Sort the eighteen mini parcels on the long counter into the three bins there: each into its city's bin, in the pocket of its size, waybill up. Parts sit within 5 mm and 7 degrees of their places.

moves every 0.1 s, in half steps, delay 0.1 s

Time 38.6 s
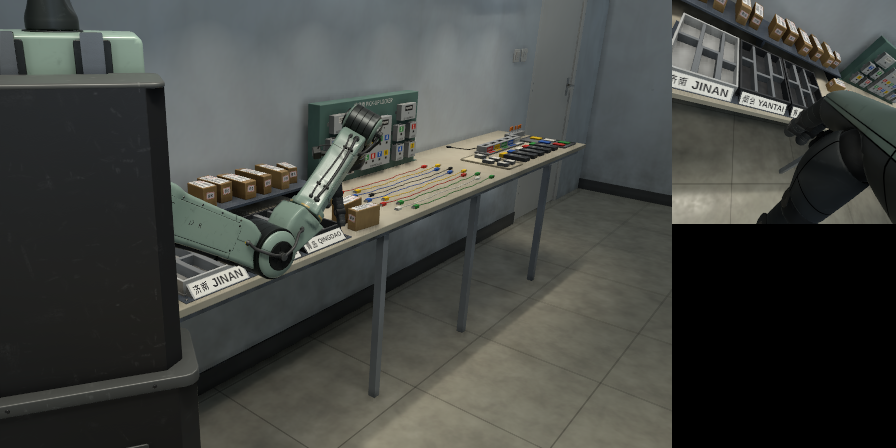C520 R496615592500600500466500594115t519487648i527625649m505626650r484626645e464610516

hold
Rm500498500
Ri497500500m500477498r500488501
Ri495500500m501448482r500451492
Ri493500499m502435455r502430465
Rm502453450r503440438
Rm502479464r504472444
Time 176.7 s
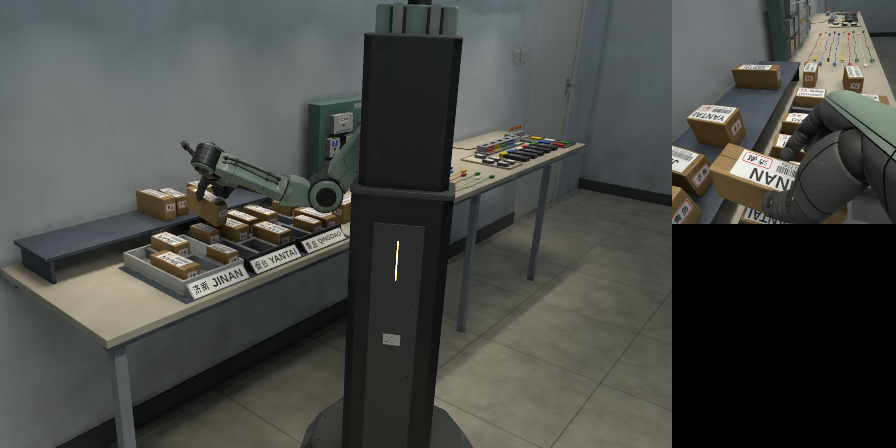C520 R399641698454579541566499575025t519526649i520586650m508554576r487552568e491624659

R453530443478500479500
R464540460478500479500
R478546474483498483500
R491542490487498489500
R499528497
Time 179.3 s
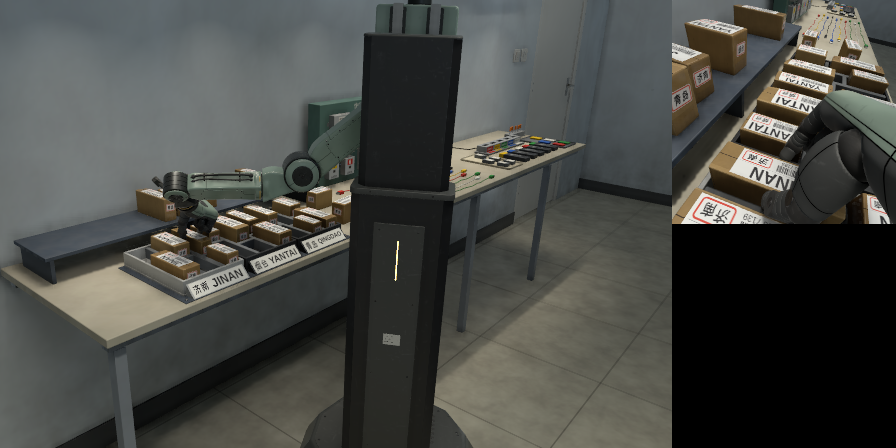C520 R389667685468590529566499575025t519526649i519586650m508554576r487552568e475608655

R501484498t500499500
R504472501500498500500t500499500i500501500
R516472515499494497500t500497500i500503500
R531476529498490495500t500494500i500506500m500499506r500498505
R542482540496486494500t500491500i500508500m500498509r500497508
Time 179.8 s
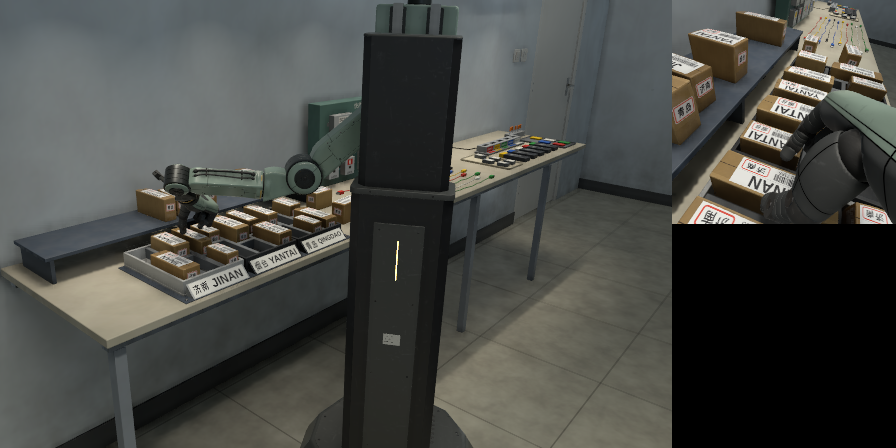C520 R391661686468590528564499577028t519524649i519588650m508554576r487552568e477611656

R551490546495482492500t500491500i500508500m500498509r500497508
R558496550494478489500t500494500m500500507r500499506
R565498560494474489500m500500505r500500504
R573498567494470487500r500500503
R576500570495470485500
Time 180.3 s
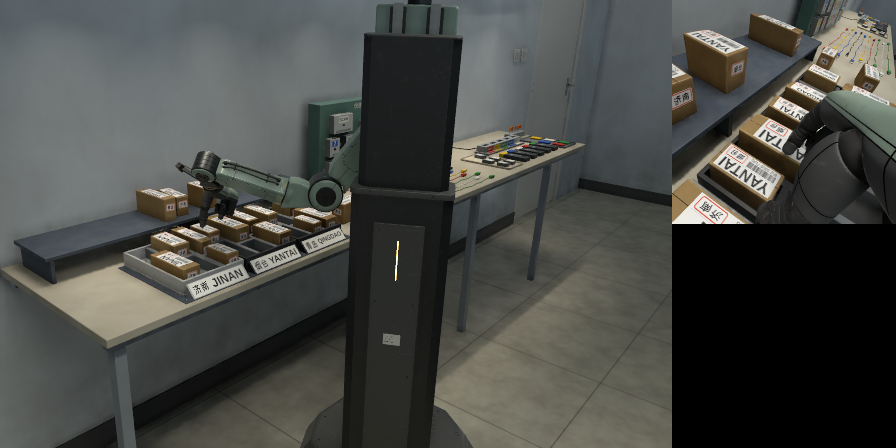C520 R405659698471594516548499588043t519513649i519598650m508553588r487548578e494626664

R576500570496470483500
R576500568496468483500
R576500568498468484500
R576500568498470484500
R575500568498470482500
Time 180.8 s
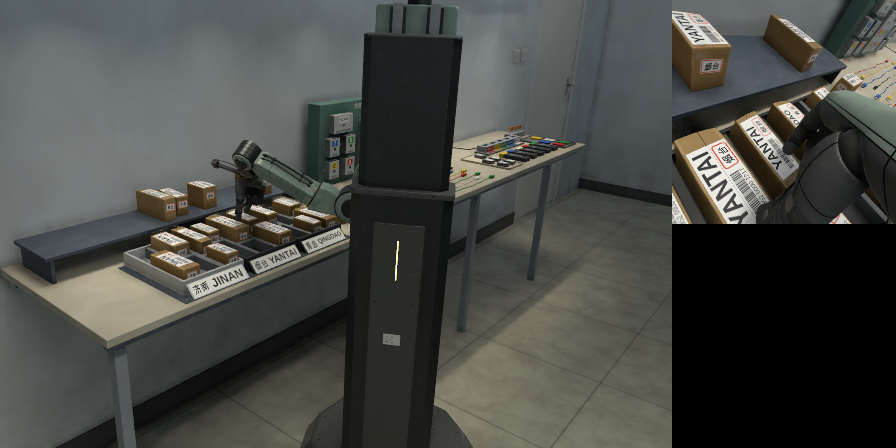C520 R429658719484599503516499599043t519513649i519598650m508552589r487548580e517637673

R575500568500470483500
R575498568502470484500
R575498566502468484500
R575500566503468482500
R575500566505470482500
